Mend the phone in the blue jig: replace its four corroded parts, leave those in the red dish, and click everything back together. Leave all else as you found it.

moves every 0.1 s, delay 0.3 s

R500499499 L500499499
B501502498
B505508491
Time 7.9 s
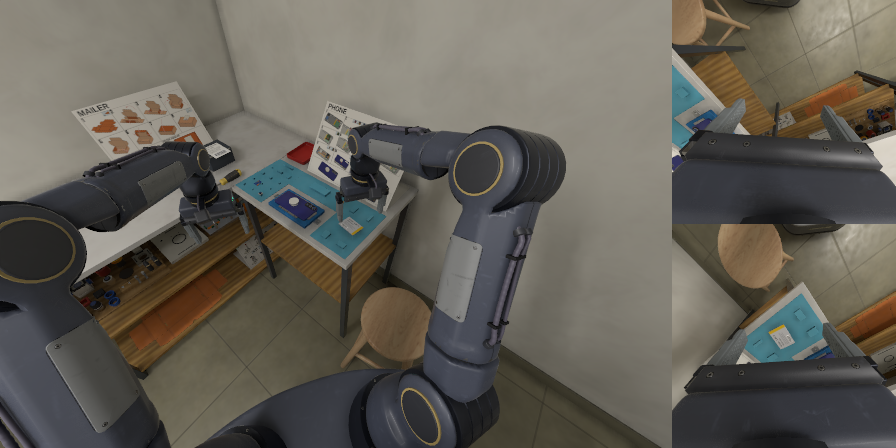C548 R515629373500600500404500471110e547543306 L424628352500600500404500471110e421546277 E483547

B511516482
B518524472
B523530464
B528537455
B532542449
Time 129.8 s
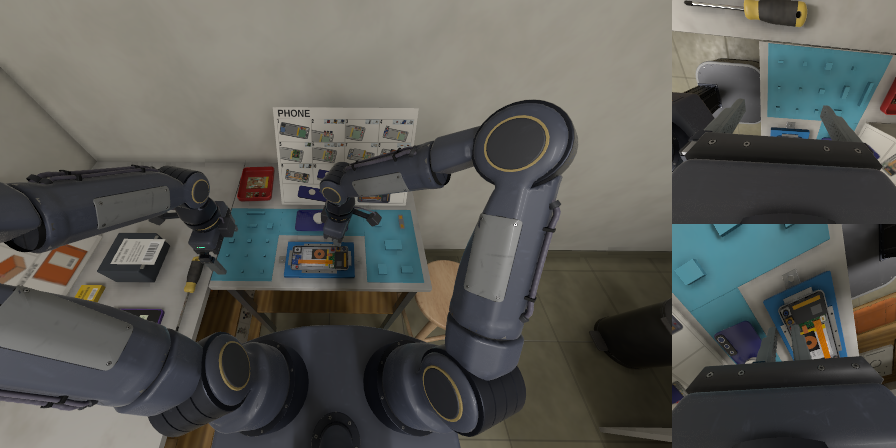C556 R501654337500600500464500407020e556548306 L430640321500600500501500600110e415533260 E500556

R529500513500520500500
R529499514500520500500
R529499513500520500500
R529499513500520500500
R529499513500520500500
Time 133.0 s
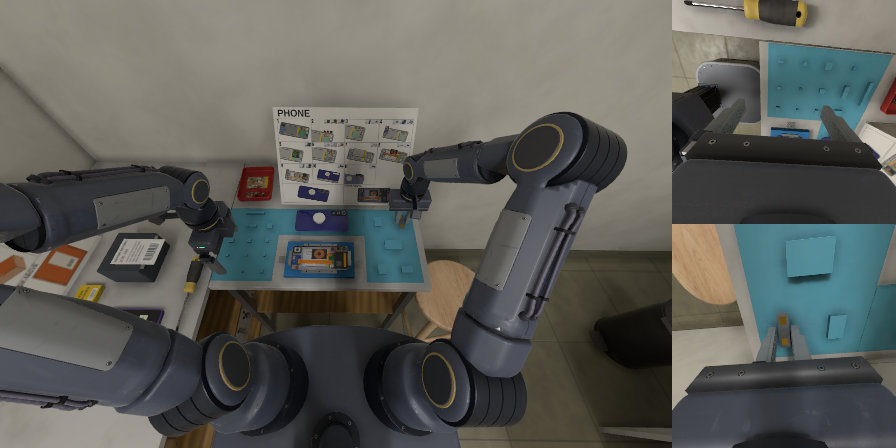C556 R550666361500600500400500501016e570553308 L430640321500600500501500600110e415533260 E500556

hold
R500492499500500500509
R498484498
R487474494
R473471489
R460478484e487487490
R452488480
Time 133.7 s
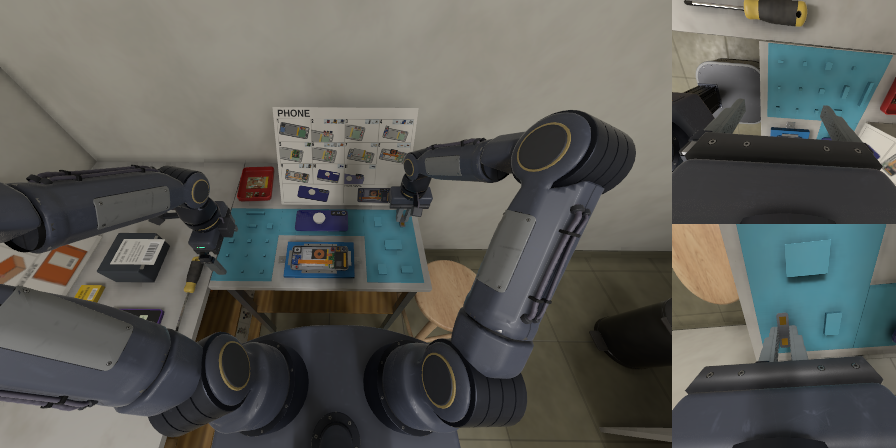C556 R549662361500600500400500501015e570552306 L430640321500600500501500600110e415533260 E500556

R448496478
R448498478
R448499478
R448500478
R447500478
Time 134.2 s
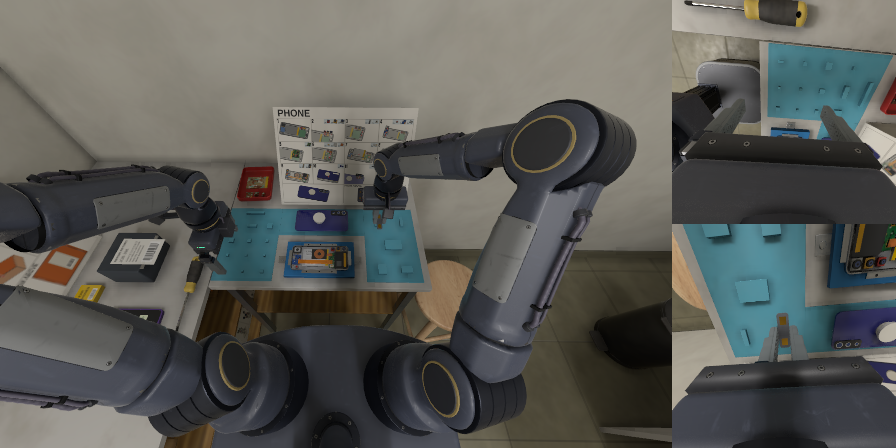C556 R527654352500600500400500501016e562545302 L430640321500600500501500600110e415533260 E500556

R447499478
R447499478
R447500478
R447500479
R450501479
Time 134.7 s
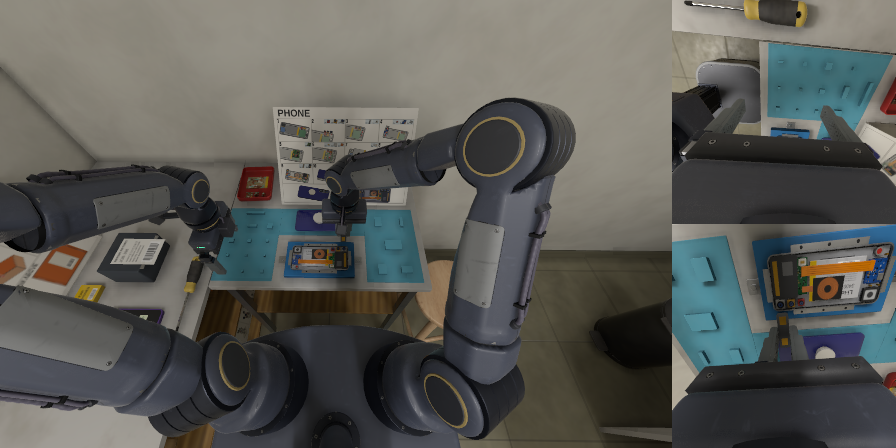C556 R500654341501600500400501501016e547544302 L430640321500600500501500600110e415533260 E500556

R452506480e467509502
R458511482e469512503
R472514488
R487514494
R497509498
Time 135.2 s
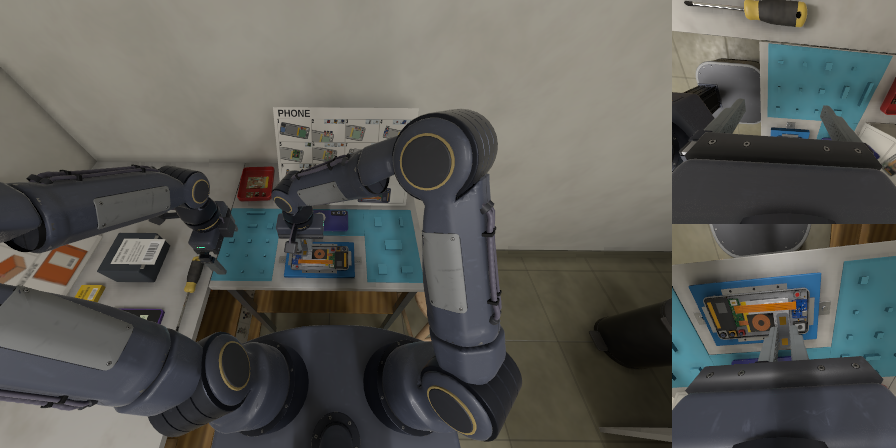C556 R474656331501600500400501501016e529547302 L430640321500600500501500600110e415533261 E500556

R501503499
hold
hold
R501503499
R501507499
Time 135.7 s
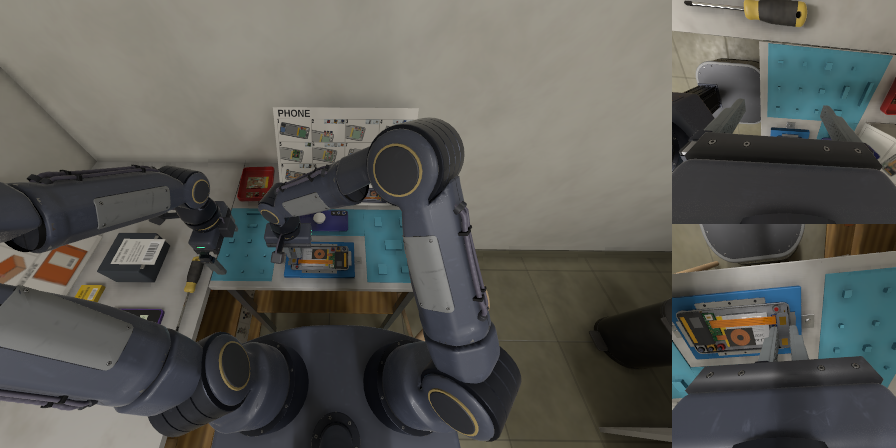C556 R468661328500600500400500501016e522551303 L430640321500600500501500600110e415533260 E500556

R502506499
R501502499500500500510
R501499499500500500505
hold
hold
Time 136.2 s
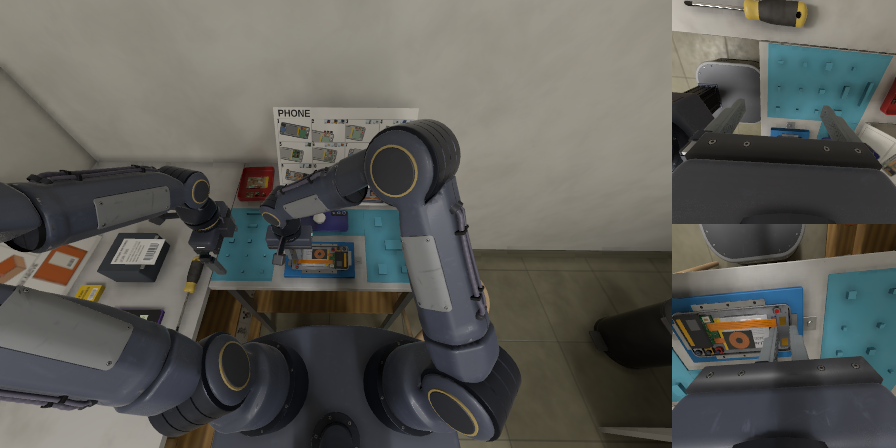C556 R469663328500600500400500501016e521552304 L430640321500600500501500600110e415533260 E500556

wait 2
R500496499
R500494498501500501480
R501495498
R501498498500500500500
hold
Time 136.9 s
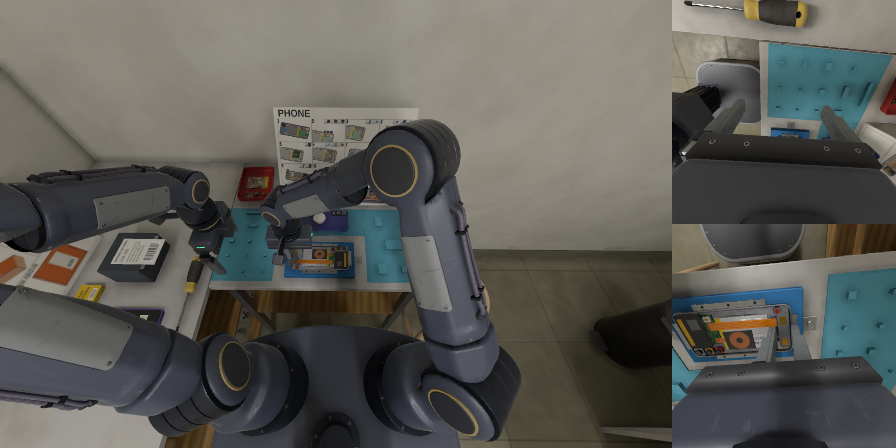C556 R469663328500600500400500501021e521551304 L430640321500600500501500600110e415533260 E500556

hold
R501503499
R501506499
R501509500
R501509500
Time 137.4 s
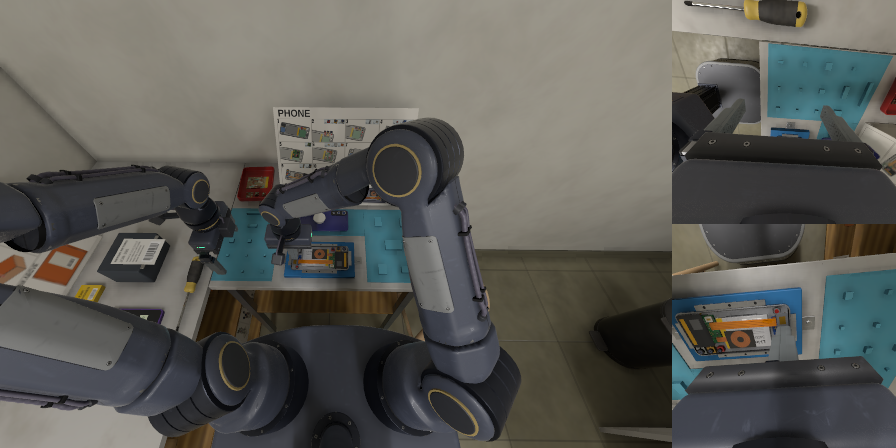C556 R469661328500600500400500501000e522551303 L430640321500600500501500600110e415533260 E500556

hold
hold
hold
hold
R501503500
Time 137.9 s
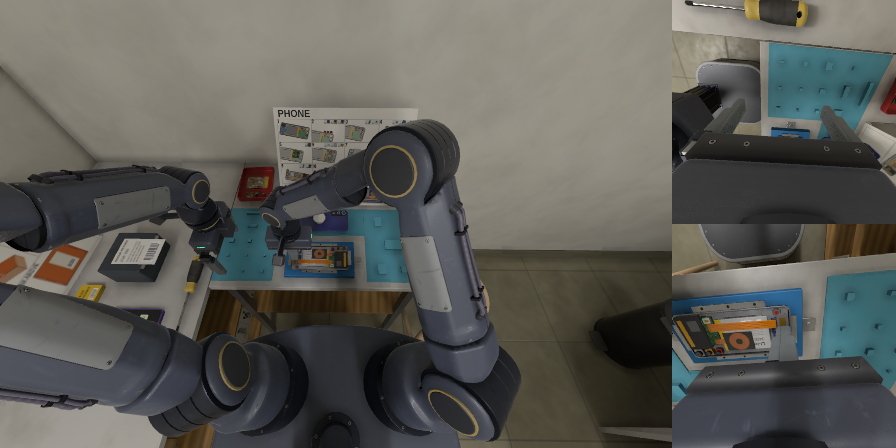C556 R468663328500600500400500501000e521551304 L430640321500600500501500600110e415533261 E500556

R502495501
R506484510
R511474520501500500540
R517478532500500500540
R521488541500500500540
R523496546500500500540
R523500546500500500540
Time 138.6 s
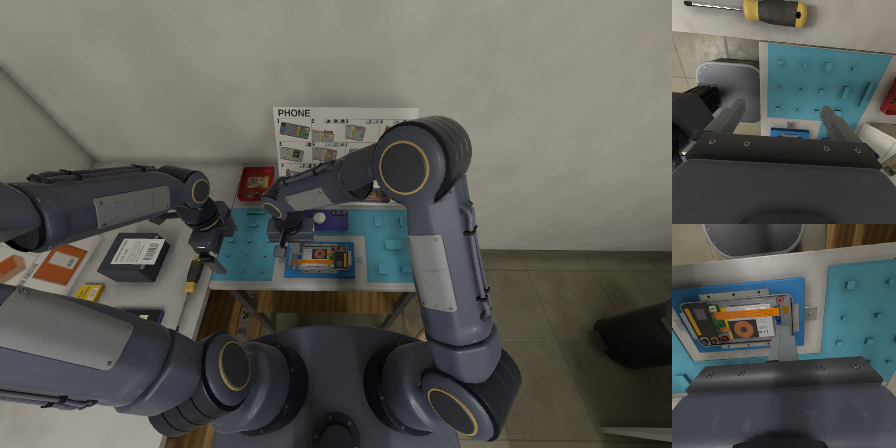C556 R471657332500600500400500501000e525549303 L430640321500600500501500600110e415533260 E500556

R522505542500500500535
R520509539
R513512525
R506512511
R502508502
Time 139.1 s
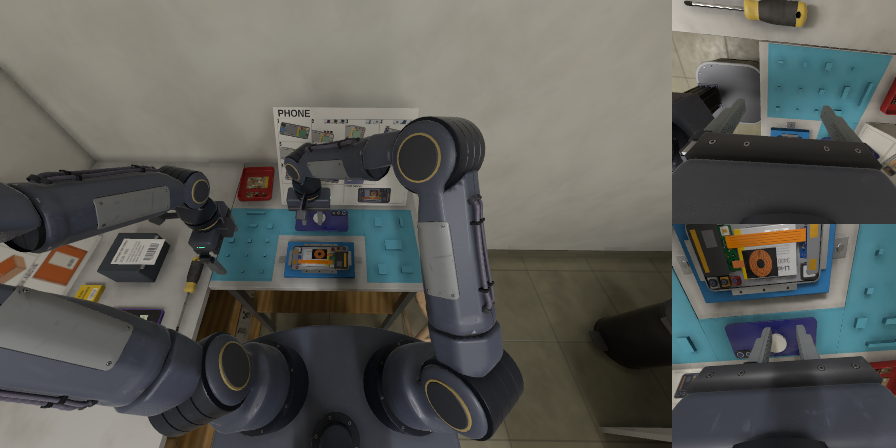C556 R481655354500600499400500501042e532555311 L430640321500600500501500600110e415533260 E500556

hold
hold
hold
R500502499
R500505499
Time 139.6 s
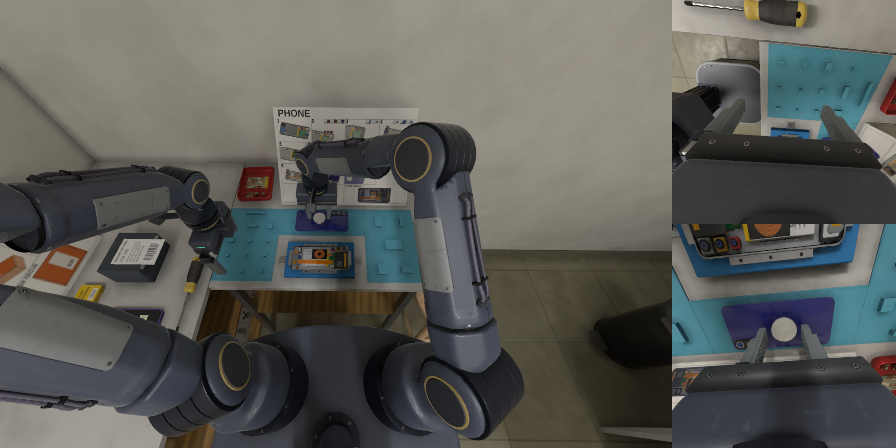C556 R485660361500600500400500501048e532560315 L430640321500600500501500600110e415533260 E500556

R501507499
R501506499
hold
hold
hold
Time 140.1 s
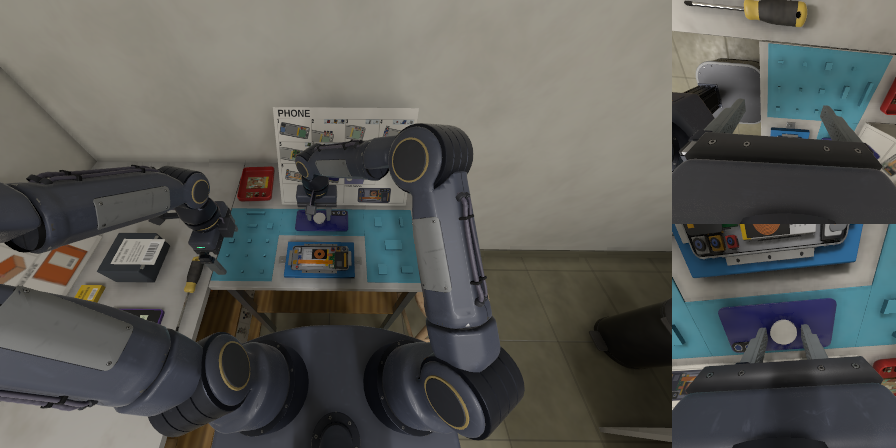C556 R485662361500600500400500501048e532560316 L430640321500600500501500600110e415533260 E500556

R501499499501500500460
R501499499501500500460
R501499499500500501460
hold
R501499499500500500461
hold
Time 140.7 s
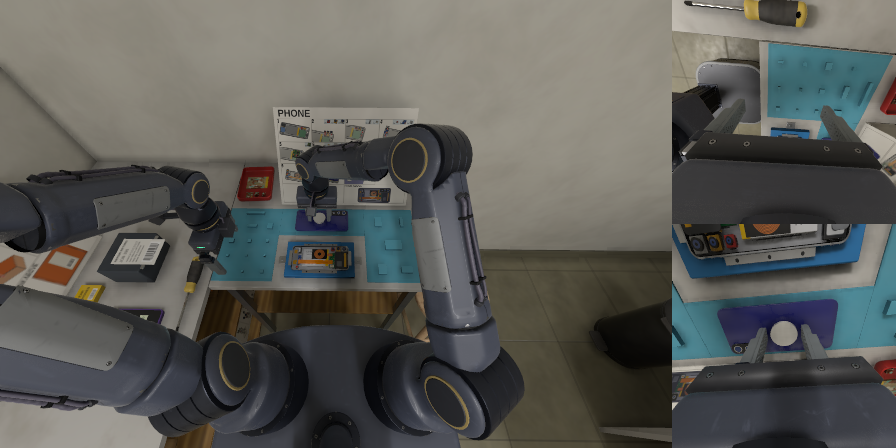C556 R485663361500600500400500501048e532560316 L430640321500600500501500600110e415533260 E500556

R500500499
hold
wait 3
R501492499e505499500
R501485496
R501479481
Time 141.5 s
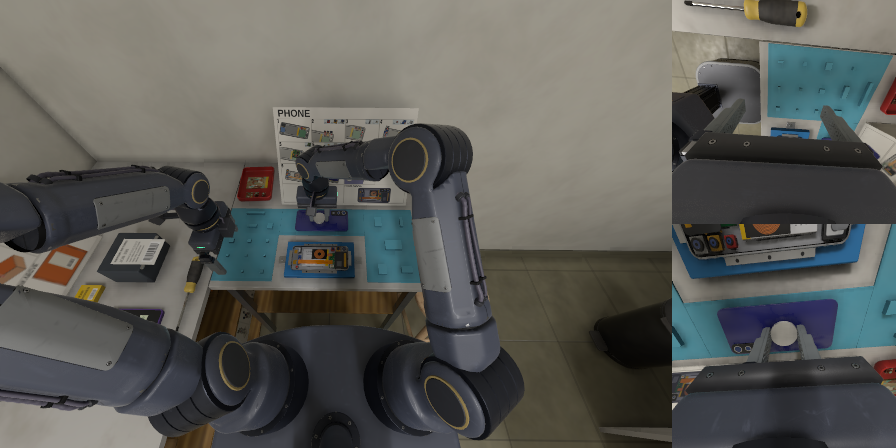C556 R485663361500600500400500501036e532560316 L430640321500600500501500600110e415533260 E500556

R500479463
R500485450
R500493445
R500501444
R500504450
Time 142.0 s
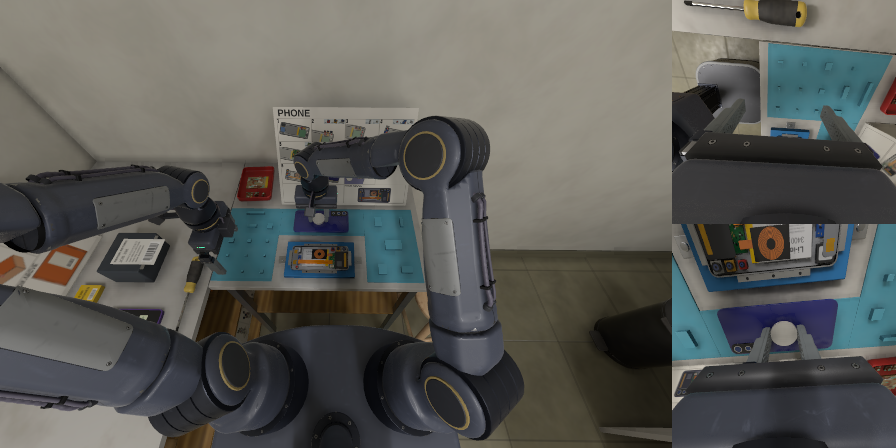C556 R485656354500600501400500501036e535554311 L430640321500600500501500600110e415533260 E500556

R500508464
R501510481
R501508493
hold
hold
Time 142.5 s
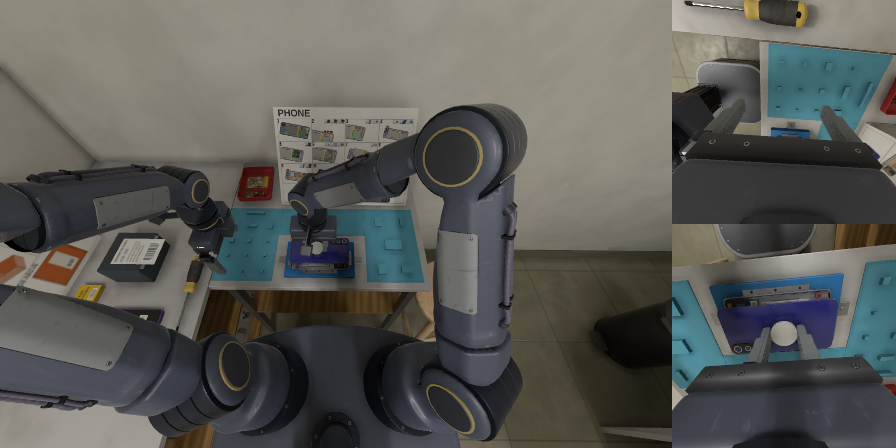C556 R484656329500600501400500501036e534544300 L430640321500600500501500600110e415533261 E500556

hold
R501503500
R501507500
R501506500
R501502499500500500512
R500500499
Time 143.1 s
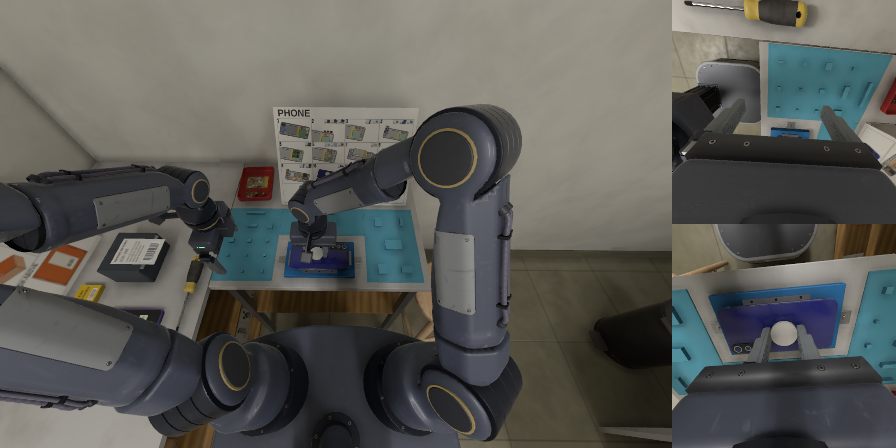C556 R484658328500600500400500501036e533545301 L430640321500600500501500600110e415533260 E500556

hold
hold
hold
hold
hold
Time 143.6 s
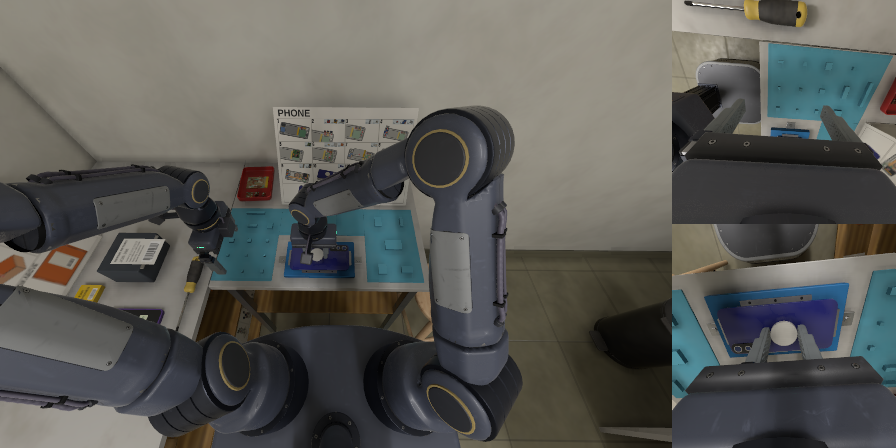C556 R484660328500600500400500501046e532546302 L430640321500600500501500600110e415533260 E500556

hold
R502494499
R503489499500500500461
R503491499
hold
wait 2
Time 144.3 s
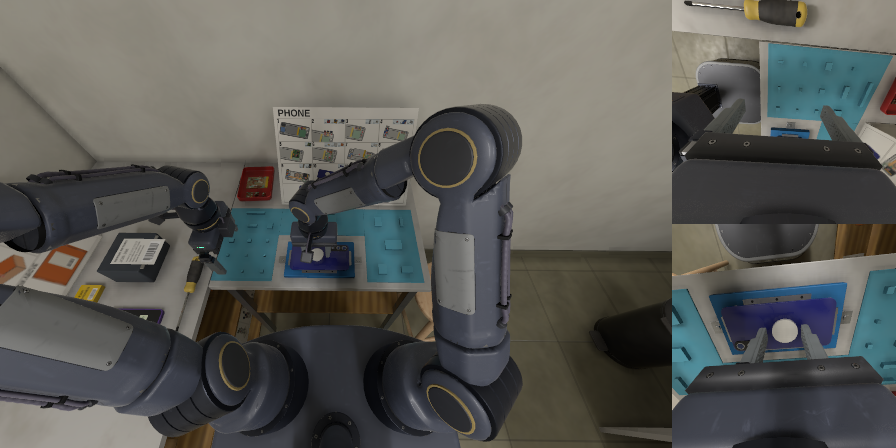C556 R485658328500600500400500501048e534544301 L430640321500600500501500600110e415533260 E500556

hold
hold
hold
hold
R500502499
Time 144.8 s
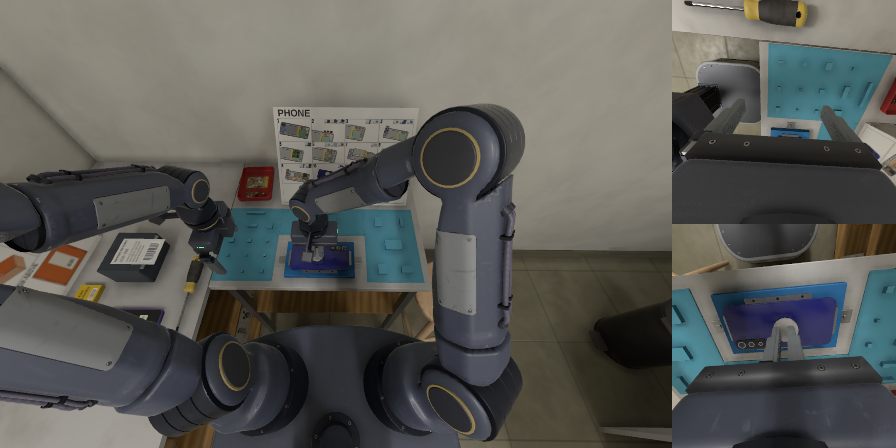C556 R485658328500600500400500501009e534544300 L430640321500600500501500600110e415533260 E500556

R500506500
R501509500
R501510500
R501514500
R501516499
R501517500
R501516500
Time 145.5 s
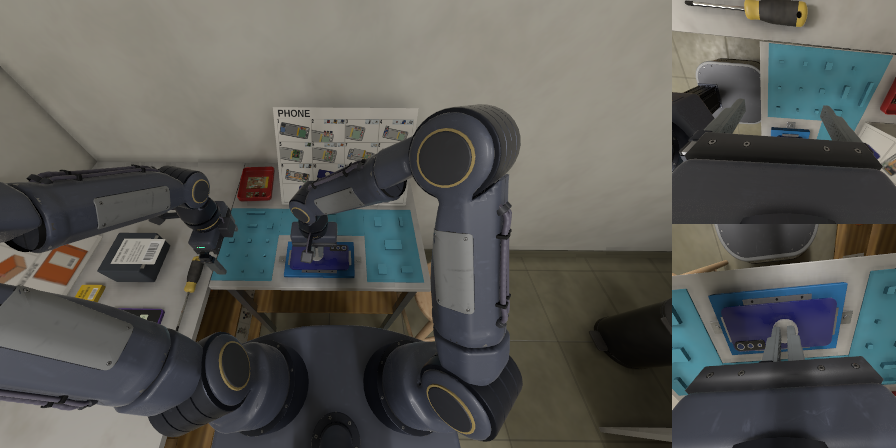C556 R485659328500600500400500501009e533545302 L430640321500600500501500600110e415533261 E500556

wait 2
R501508500
R502498500
R504479499
R509460498501500500540
R522453495501500501540
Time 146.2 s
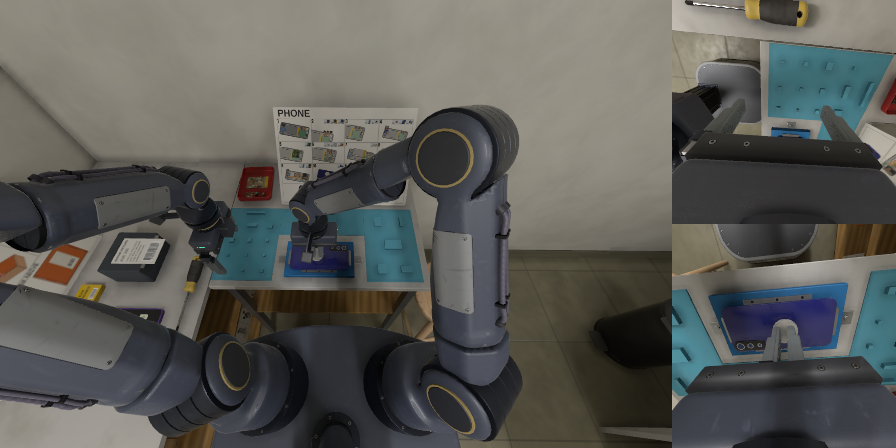C556 R485659328500600500400500501009e533545302 L430640321500600500501500600110e415533261 E500556

R536460494500500500540
R548476493500500500540e543485478
R555488492500500500540
R558496492500500500540
R559499492499500500540
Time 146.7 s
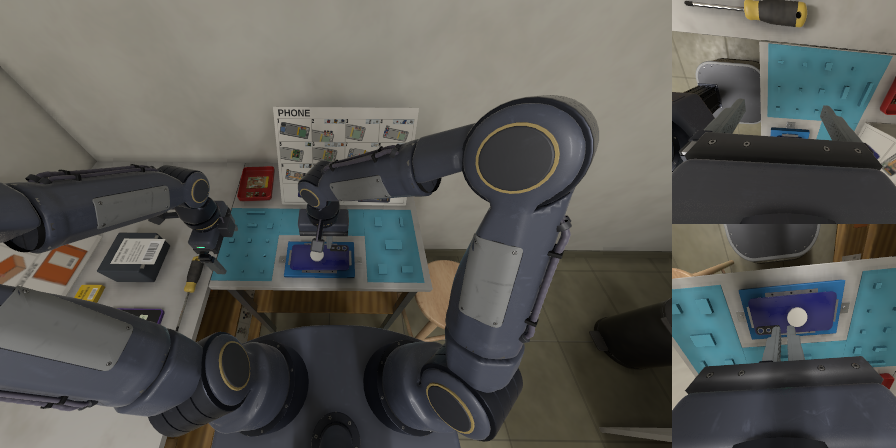C556 R493642327500600501400500501011e545537292 L430639321500600500501500600110e415533260 E500556

R558500491499500500540
R559500491500500499540
R557500492500500499527
R553500492
R538500494
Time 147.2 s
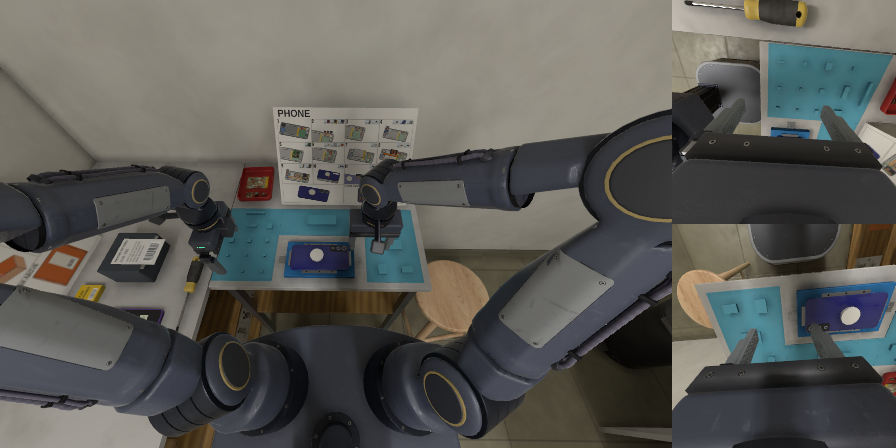C556 R522640323499600500400499501083e565532279 L430640321500600500501500600110e415533261 E500556

R527500496
R513500498
hold
R500499499
hold
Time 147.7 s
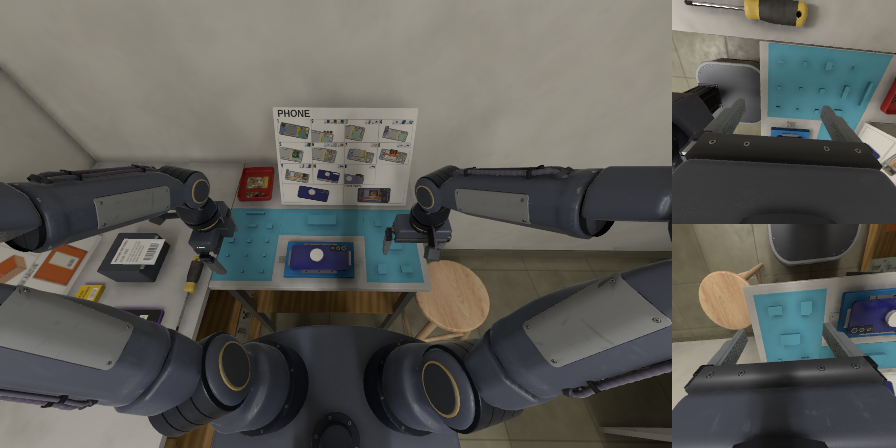C556 R545640320500600500400500501110e574531267 L430640321500600500501500600110e415533261 E500556

hold
hold
hold
hold
hold
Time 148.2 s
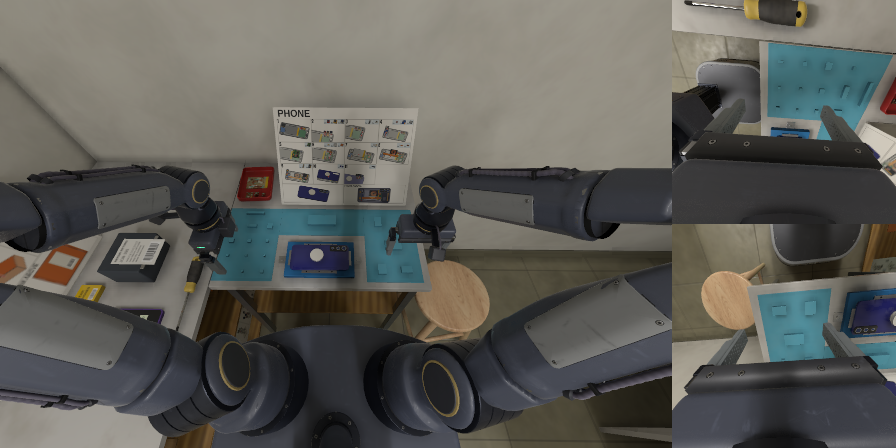C556 R546640320500600500400500501110e574531266 L430640321500600500501500600110e415533261 E500556

hold
hold
hold
